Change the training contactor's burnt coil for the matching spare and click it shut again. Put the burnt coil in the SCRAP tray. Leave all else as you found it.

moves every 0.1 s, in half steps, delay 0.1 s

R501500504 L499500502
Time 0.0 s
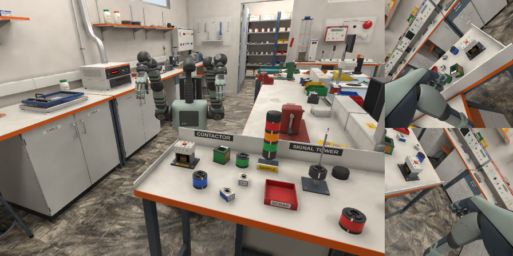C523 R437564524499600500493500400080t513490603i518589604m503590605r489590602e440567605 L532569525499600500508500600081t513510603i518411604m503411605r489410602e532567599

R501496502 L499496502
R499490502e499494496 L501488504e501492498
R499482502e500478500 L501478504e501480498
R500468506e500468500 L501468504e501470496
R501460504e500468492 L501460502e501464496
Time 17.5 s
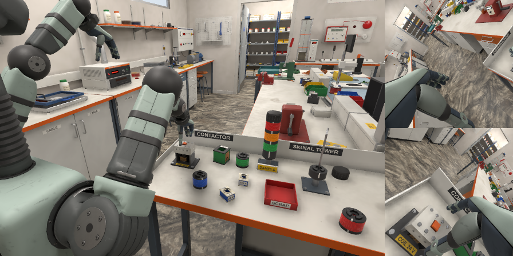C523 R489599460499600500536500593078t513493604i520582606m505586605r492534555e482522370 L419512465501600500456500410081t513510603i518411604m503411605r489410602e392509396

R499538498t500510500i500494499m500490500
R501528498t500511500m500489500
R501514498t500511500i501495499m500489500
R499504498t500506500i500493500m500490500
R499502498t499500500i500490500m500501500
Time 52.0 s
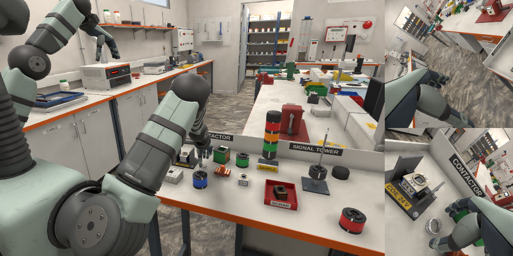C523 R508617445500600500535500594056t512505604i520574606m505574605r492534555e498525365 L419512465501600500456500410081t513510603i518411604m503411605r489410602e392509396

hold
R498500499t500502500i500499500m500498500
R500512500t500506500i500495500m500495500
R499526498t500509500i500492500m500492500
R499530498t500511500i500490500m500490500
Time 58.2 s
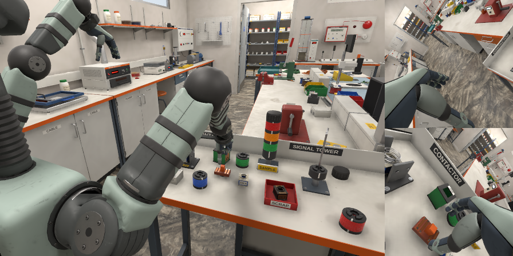C523 R527608434500600500536500593061t512502604i520576606m505576605r492534556e506521351 L420512464501600500456500410081t513510603i518411604m503411605r489410602e392510397

R496522499
R496504499
hold
hold
hold
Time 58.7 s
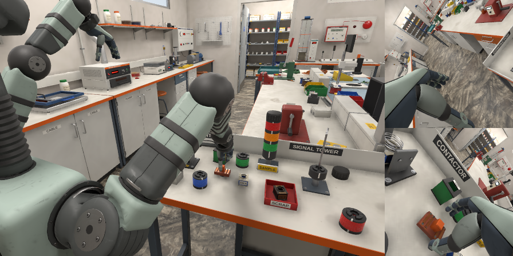C523 R527614434500600500537500593061t512502604i520576606m505576605r492534556e508524353 L419512464501600500456500410081t513510603i518411604m503411605r489410602e392509396

hold
hold
R498498499
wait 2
R499516498t500503500i499499500m500498500
R499532498t500507500i499496500m500495500
R499538498t500510500i500492500m500491500
R498536499500502500500t500511500i500490500m500489500
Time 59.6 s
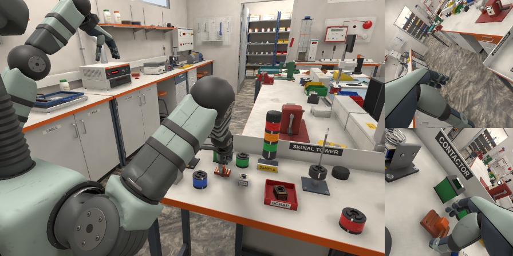C523 R527618434500600500537500593054t513506604i520574606m505573605r492534556e509526354 L419512464501600500456500410081t513510603i518411604m503411605r489410602e392510396

R498524499t500511500i500489500m500489500
R496512499t500500501i500499500m500499500
R497504497t500504500i500498500m500498500r500500499
Rt501510498i500495499m500495499r500500497
Rt501516497i499492499m500492498
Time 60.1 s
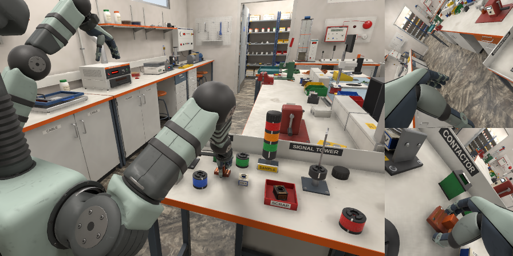C523 R527624434500600500538500593036t513516605i520565606m505564605r492534555e510529357 L419512464501600500456500410081t513510603i518411604m503411605r489410602e392509396

R500496500i499493499m500493498
R498478499t501513497i499493499m499492498r500500498
R498456499r500500498
R497430497r500500498
R494414498i500493499r500500498
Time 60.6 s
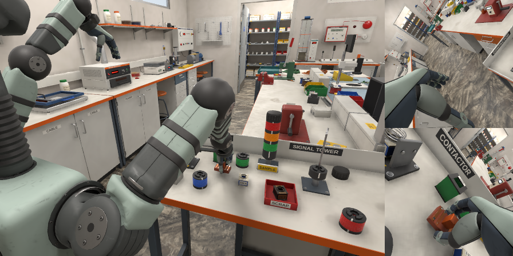C523 R527618434499600500538500593031t513518604i519563605m505562605r492534551e509526355 L420512465501600500456500410081t513510603i518411604m503411605r489410602e392510396

R484408506
R468414518t500513497r500500498
R445438535500498500500
R423468550
R413486555r500501499
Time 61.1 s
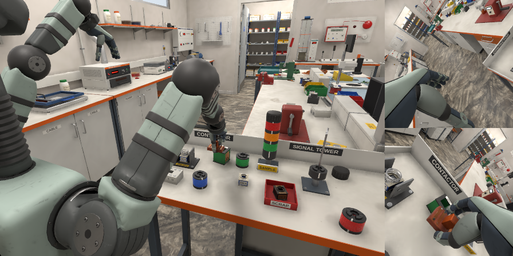C523 R518597439500600500537500593031t512518604i520562605m505562605r492534549e500517352 L419512464501600500456500410081t513510603i518411604m503411605r489410602e392510396

R410496557e455510552
R410498557e453516554
R413500553501498498500e449520553
R424512546r499501499
R438526537
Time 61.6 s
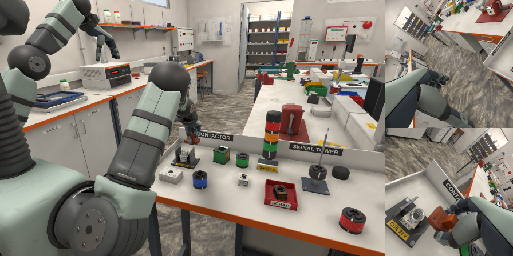C523 R494597455500600500536500593031t512518604i520562605m505562605r492535548e487519365 L419512465501600500456500410081t513510603i518411604m503411605r489410602e392509396

R465534522
R488534505
R499522498
hold
hold
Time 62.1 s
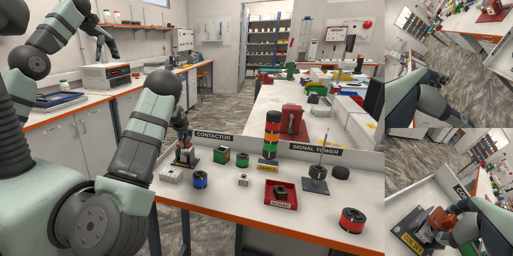C523 R488605459500600500536500593031t512518604i520562605m505562605r491536547e482524372 L419512465501600500456500410081t513510603i518411604m503411605r489410602e392509396

hold
hold
hold
R501498496
R503498497
hold
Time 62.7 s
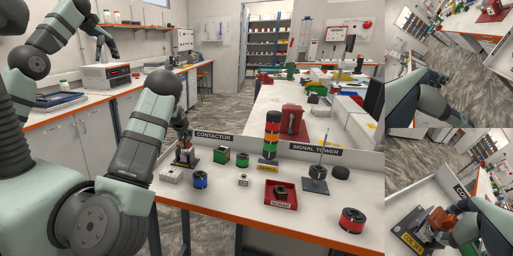C523 R488605459500600500536500593031t512518604i520562605m505562605r491536547e482524372 L419512465501600500456500410081t513510603i518411604m503411605r489410602e392509396

hold
R499498498
hold
R499502498499498502500
R500506500501492504500
R500512500501492502500
R501516498
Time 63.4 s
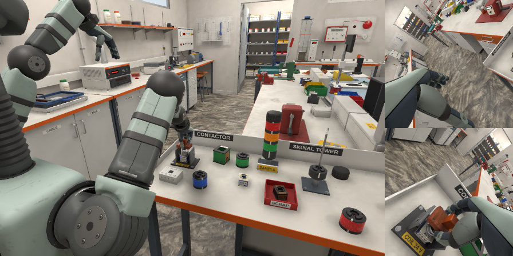C523 R488606460499600500532500595031t512518604i520562605m505562605r491536547e484525372 L419512465501600500456500410081t513510603i518411604m503411605r489410602e392509396

R501518498
R499518498
R499514498
hold
hold
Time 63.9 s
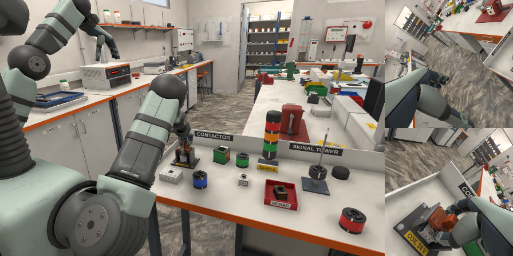C523 R488610460499600501532500595031t512518604i520562605m505562605r491536547e485527373 L419512465501600500456500410081t513510603i518411604m503411605r489410602e392509396

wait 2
Rt500507499i499497499m500496499
R501498498t500501500i500500501m500499500
Rt500499500i500501500m500501500
hold
Rt500499500i500501500m500501500
R499494498i500502500m500501500
R499474498t500495500i500505500m500505500
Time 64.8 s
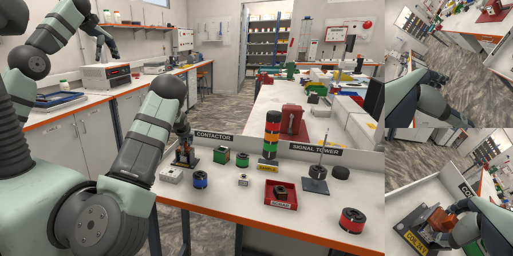C523 R488610460499600500532500595035t512516604i520564606m505563605r491536547e485527373 L419512465501600500456500410081t513510603i518411604m503411605r489410602e392510396

R497452495t500492500i500508500m500508500r500499504
R493430486t500489500i500510500m500511500r501498505
R489422470500502500500t500488500i500511500m500511500r501498506
R476446442500506500500t500488500i500511500m500511500r500499505
R463478414500510500500t500488500i500511500m500511500
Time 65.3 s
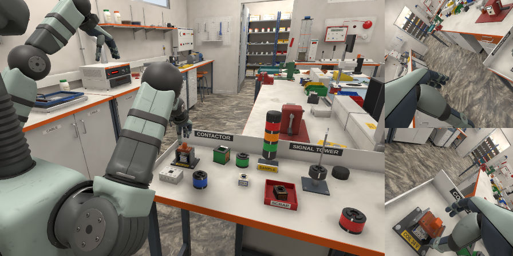C523 R487595455499600501533500594061t512503605i520577606m505576605r492533553e483519367 L419512465501600500456500410081t513510603i518411604m503411605r489410602e392509396

R458498402498512499500m500508500
R459508404499510498500
R467530423499508498500
R476550444500506500500
R486560467500504500500
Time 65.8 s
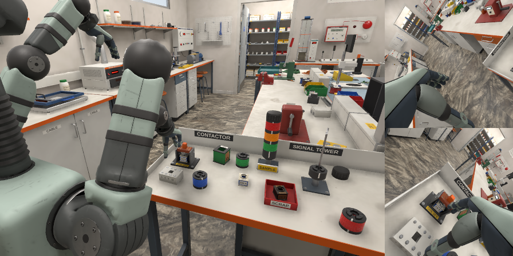C523 R477599432500600500542499591080t512493604i520586605m505586605r491533555e479508354 L419511464501600500456500410081t513510603i518411604m503411605r489410602e392510397

R493564486
R497558495
R499546498
R499524498
hold
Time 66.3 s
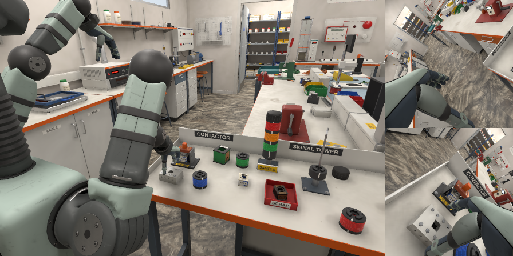C523 R475613429500600500543500590080t512493604i520586605m505586605r491533555e479513361 L419512465501600500456500410081t513510603i518411604m503411605r489410602e392510397

hold
R501500498
R501502498t500502500i500499500m500498500
R501516498t500506500i500495500m500495500
R501530498500498500500t500509500i500492500m500492500
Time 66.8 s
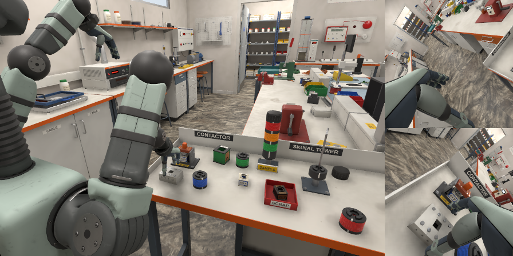C523 R475614429500600500543500590079t512494604i520586605m505585605r491533555e479513361 L419512465501600500456500410081t513510603i518411604m503411605r489410602e392510397

R499536498t500510500i500490500m500490500
R499534498t500510500i500490500m500489500
R501524498t500505500i500495500m500495500
R501514498t500505500i500496500m500495500
Rt501513499i500495500m500495499
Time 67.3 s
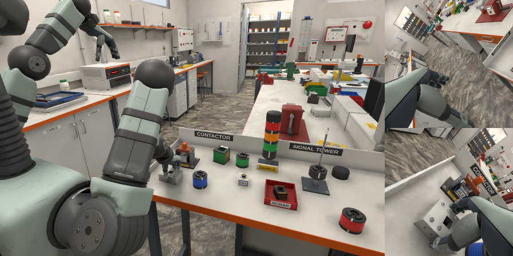C523 R475622429500600500542500591055t512505605i520573605m505573605r491533555e479518367 L419512465501600500456500410081t513510603i518411604m503411605r489410602e392510397

Rt502527496i499489499m500488498r500500498
R499502498t503538491i499483498m500483496
Rt503536491r500500497
Rt503537490i499481498m500481496
R501498498r500500498
R501482498t502535491r500500498
R501460498t502530494i498485499m499484497r500500498
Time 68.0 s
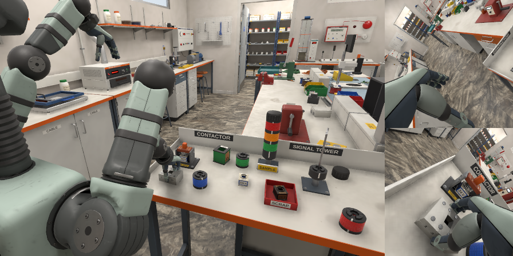C523 R475623429500600500542500591051t513508604i520572605m506573605r491533551e479518367 L419512465501600500456500410081t513510603i518411604m503411605r489410602e392510397

R499434498t501523496i499488499m499488498r500501498
R499416498t501517498i499491500m500490499r500501498
R498406499t501513499i500493500m500493499r500501498
R502406507t501512499i499494500e504472453
R511418528500498500500t501518498i499491500m500490499r500501499
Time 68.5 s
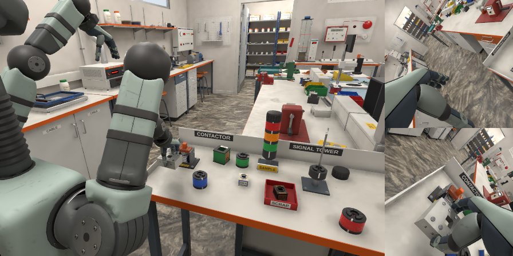C523 R475603429500600500542499591053t512507604i520573605m505573605r491535548e478509356 L419512464501600500456500410081t513510603i518411604m503411605r489410602e392509396

R523434552500496500500t502529495i499486499m500486498
R534460573500496500500t503537491i499481498m500481496
R539484587500494500500t503538491r500501499
R538498589500494500500t503538490m499481495
R536506584500494500500i498481498
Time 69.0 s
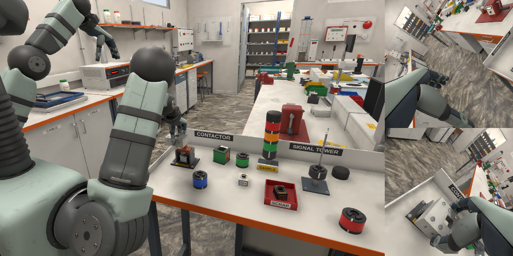C523 R483591448500600500538500592052t513508605i520572605m506572605r491536547e480511358 L419512465501600500456500410081t513510603i518411604m503411605r489410602e392510397

R526524559t503535491i498482498m499482496
R513540530502498499500t502531493i499484498m500484497
R506540510t502527495i499487499m500486498
R502534501t501523496i500489499m500488498
R499520498t501520497i499490499m500490498
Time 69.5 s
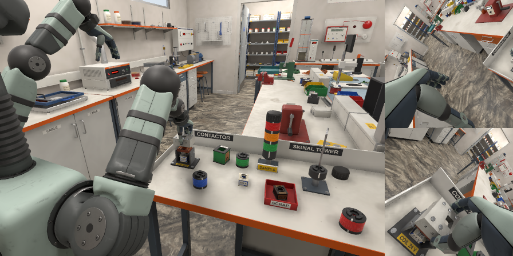C523 R488599459500600500536500593052t513508605i520572605m505572605r491536547e481521369 L419512465501600500456500410081t513510603i518411604m503411605r489410602e392509396

Rt501519498i499490500
Rt501519498i499491500
Rt501522497i500489499m500489498
R501498498t502531494i499485499m500485497
R502504499500498500500t503537491i499482498m500482496
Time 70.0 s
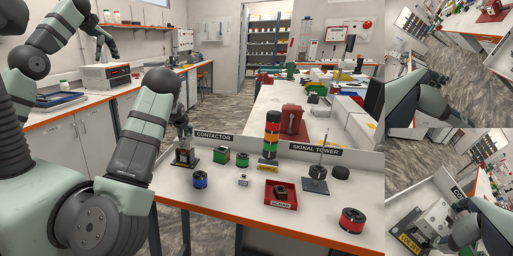C523 R488601459500600500536500593052t513507604i520572605m505572605r491536547e482522370 L419512465501600500456500410081t513510603i518411604m503411605r489410602e392509396

R502512499t503538490i498481498m499481496
R502516499t503538490
R501518498t503537490
R499522498t502533492i499483498m500483496
R499524498t501528495i500486499m500485498
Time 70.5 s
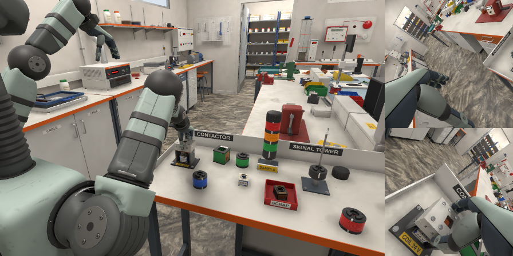C523 R489605460500600500535500594051t513508604i519572605m505572605r491536547e482524372 L419512465501600500456500410081t513510603i518411604m503411605r489410602e392509396

Rt501523496i500488499m500488498
R501504498t500518498i500491500m500490499
Rt500515499i500493500m500492499
Ri499492500
Rt501526496i499487499m500487498r500500501
R499502496t504544486i498477497m500478494
R499504496t507559469i497467491m499468488
R499506496t507559468
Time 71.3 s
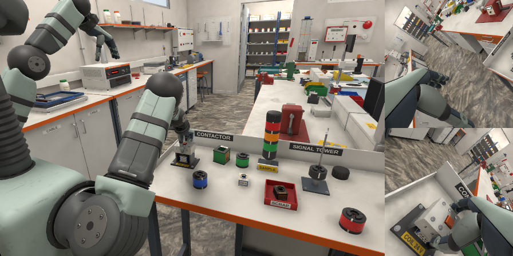C523 R489608460500600500535499594052t512507604i520572605m506572605r491536547e483525373 L419512465501600500456500410081t513510603i518411604m503411605r489410602e392509397

R499510496i498466491m499467488
R501514496t508558468r500500499
R501518496i498466491
R499522496
R499526496498498499500
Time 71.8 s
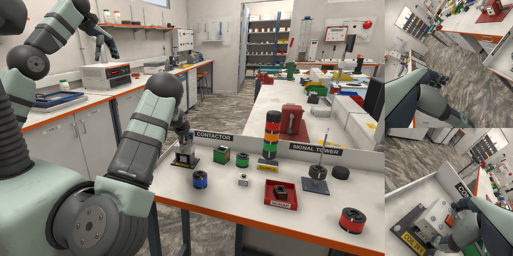C523 R489608459500600501535499594050t513508604i522571605m507572605r491536547e483526373 L419511464501600500456500410081t513510603i518411604m503411605r489410602e392509397

R499528496
R499532496
hold
hold
R499522496
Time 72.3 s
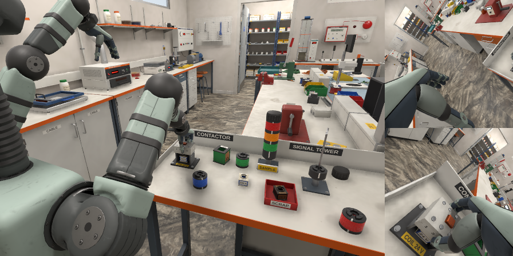C523 R489609460501600502535498594050t512508604i522571605m507571605r491536547e483526373 L419511464501600500456500410081t513510603i518411604m503411605r489410602e392510397

R499514496
R499506496
R499502496
R499500496
hold
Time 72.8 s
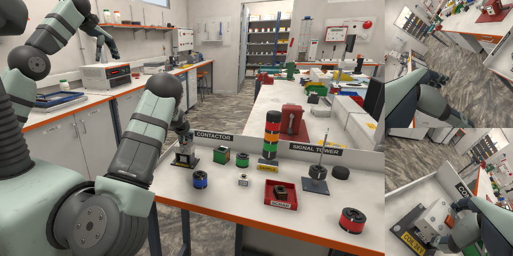C523 R489608460501600501535499594051t513507604i522571605m507571605r491536547e483526373 L419512465501600500456500410081t513510603i518411604m503411605r489410602e392510397

hold
Rt507557471i496469492m497470489
R499498496t505552478i496473494m498473491
R499494496t504546484i497477496m498477494r500501499
Rt503539489i498481497m499481495r500501498
R501494496t502531494i499485499m499485497
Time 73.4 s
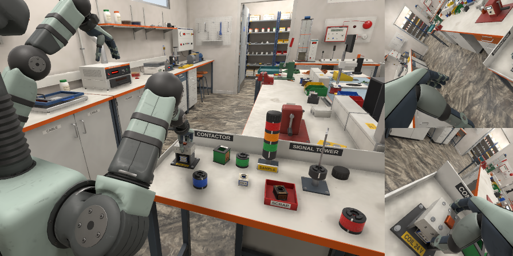C523 R489608460501600500535500594051t512507604i520571605m506571605r491537546e483525373 L419512465501600500456500410081t513510603i518411604m503411605r489410602e392509396

Rt501523497i499490499m500489498
Rt500514499i499493500m500493499
R501494496t500512499i499494500m500493499r500500501
Rt500511499i500495500m500494499
Rt500510500
Rt499507500i500496500m500496500
R501496496t500502500i500499500m500498500
R501498496t500500499i499500500m499500500
Rt500499500i499500500m500501500
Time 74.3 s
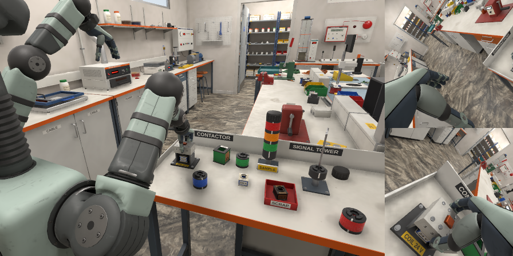C523 R489608460501600500535499594055t513506604i521574605m506574605r491537546e483525372 L419512465501600500456500410081t513510603i518411604m503411605r489410602e392509396

Ri500501500
Rt500499500i500501500m500501500
R499496498t500497500i500503500m500503500
R499482498t500493500i500506500m500507500r500498503
R499464498t500491500i500509500m500509500r500497505
R499444496t500490500i500510500m499510500r500498506
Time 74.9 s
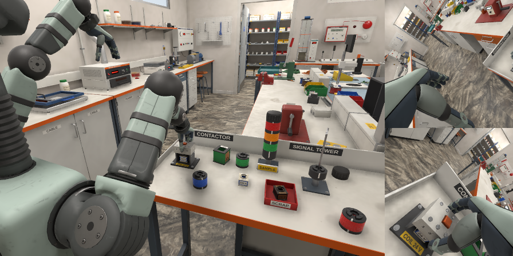C523 R489606459501600500535500594066t512501604i521579605m506580606r491535548e482525372 L419512465501600500456500410081t513510603i518411604m503411605r489410602e392509396

R498428493t500492499i499508499m499508500r500499505
R493422481i499503500m499504500r500500504
R486424467m500501500r500500503
R480438451
R478452444
